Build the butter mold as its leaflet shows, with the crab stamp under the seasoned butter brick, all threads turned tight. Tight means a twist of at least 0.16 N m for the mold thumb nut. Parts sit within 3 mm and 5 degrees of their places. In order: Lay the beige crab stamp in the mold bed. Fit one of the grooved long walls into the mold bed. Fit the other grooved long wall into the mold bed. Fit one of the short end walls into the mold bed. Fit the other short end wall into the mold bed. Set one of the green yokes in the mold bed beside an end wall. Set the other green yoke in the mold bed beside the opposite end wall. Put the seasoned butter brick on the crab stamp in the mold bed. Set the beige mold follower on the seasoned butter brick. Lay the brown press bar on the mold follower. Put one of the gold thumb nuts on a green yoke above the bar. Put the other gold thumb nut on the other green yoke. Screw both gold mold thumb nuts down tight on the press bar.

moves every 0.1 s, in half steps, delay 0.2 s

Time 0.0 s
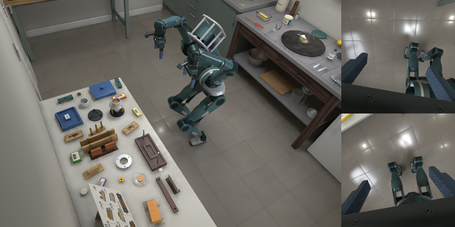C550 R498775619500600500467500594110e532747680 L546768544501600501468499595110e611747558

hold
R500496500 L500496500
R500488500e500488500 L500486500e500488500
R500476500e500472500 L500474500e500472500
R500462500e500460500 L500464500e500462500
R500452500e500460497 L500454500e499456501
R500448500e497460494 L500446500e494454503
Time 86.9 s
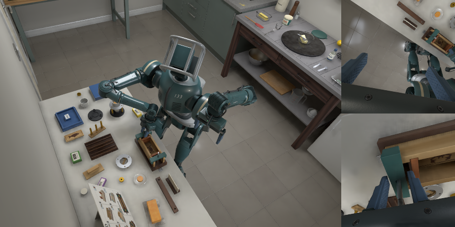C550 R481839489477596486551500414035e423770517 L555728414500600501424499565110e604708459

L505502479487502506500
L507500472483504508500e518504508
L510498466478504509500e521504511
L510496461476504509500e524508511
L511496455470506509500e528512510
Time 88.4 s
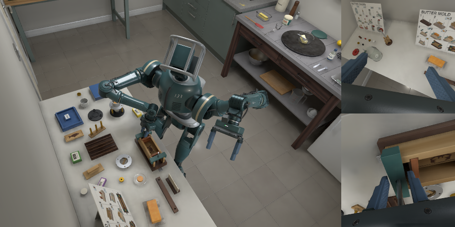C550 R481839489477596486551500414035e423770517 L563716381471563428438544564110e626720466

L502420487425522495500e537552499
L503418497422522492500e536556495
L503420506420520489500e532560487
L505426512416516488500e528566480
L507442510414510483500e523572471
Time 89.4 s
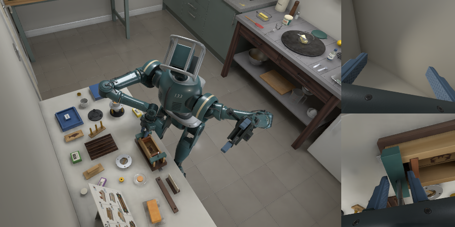C550 R481839489477596486551500414035e423770517 L565683377443455431466589470110e641751458

L425566490439502463500e472554439
L405580500441504459500e465550438
L386592512441508456500e459538443
L374606523440512452500e456530446
L368620537440518449500e450526445
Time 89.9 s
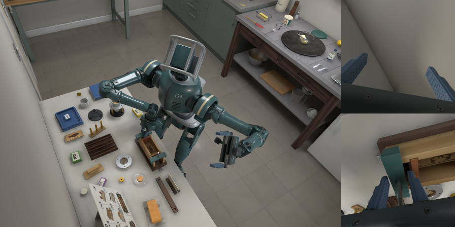C550 R481839489477596486551500414035e423770517 L549698375425444464490564424110e634766443

L371628545439522448500
L377638552437526446500
L387644557439530445500
L403650556440532444500
L421652553440534444500
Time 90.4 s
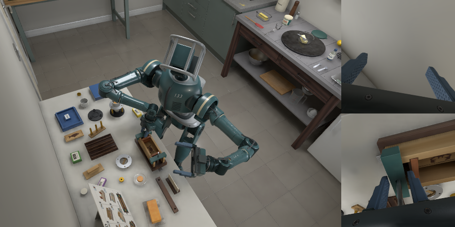C550 R481839489477596486551500414035e423770517 L515730385403475505491514401110e620774428

L443650547443534444500
L462644535444534445500
L481634523447534445500e459462478
L498624513450534445500
L514608501453532445500
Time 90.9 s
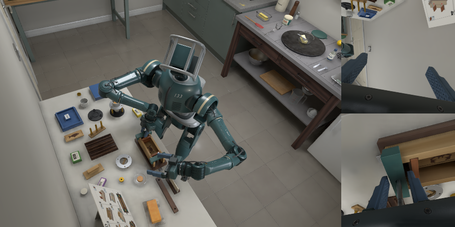C550 R481839489477596486551500414035e423770517 L496770399412535533457474414110e604778418

Re499500499 L522598491457530447500e466424493
L529578481461526452500e469418496
L542568472460524450500e468436497
L542554469465520453500e468468497
L538536468469518460500e470476497
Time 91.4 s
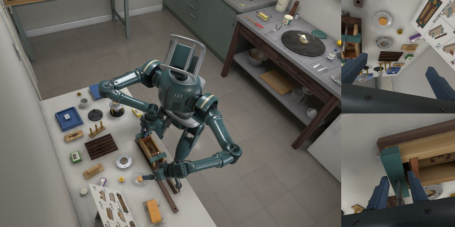C550 R481839489477596486550500414035e423770517 L499797399450582529422472444110e594763415

L537524469473514465500e473480497
L532514473477512469500e477482499
Re501492499 L527510476481510474500e480484499
L524506478485508478500e483488499
L518502484489504483500e487488501
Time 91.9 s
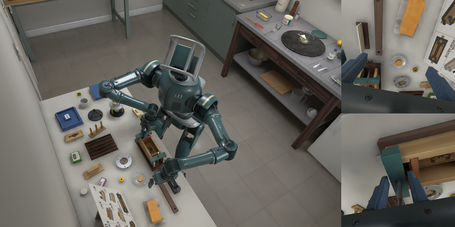C550 R481839489477596486551500414035e423770517 L509806390486599509408490463110e587757415

L512500489493502490500
L506500495496502496500
L503500497
hold
hold
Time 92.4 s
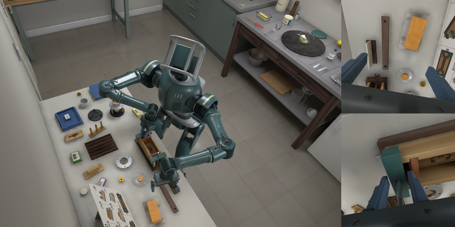C550 R481839489477596486551500414035e423769517 L514807386500600500405500468110e584754415

R500456500 L480526475500500500483
R496414501 L461554449500500500472
R477406505503500497500 L460572444
R456420514503500494500 L467578452499500499476
R431448522505500493500 L475580463
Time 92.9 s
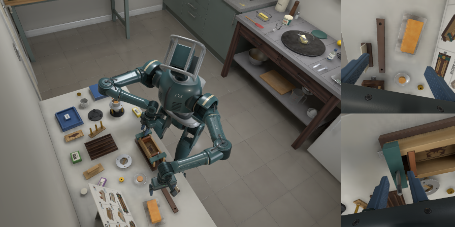C550 R481830489477596486551499414035e422764519 L510812381500600500405500468100e578757413

R412474529508500490500 L480584472500500500492
R404494531508500488500 L487586482
R402500532508500488500 L493580493499500501500
R404502531506500489500 L497548497
R405500530506500489500e494512609 L500516497
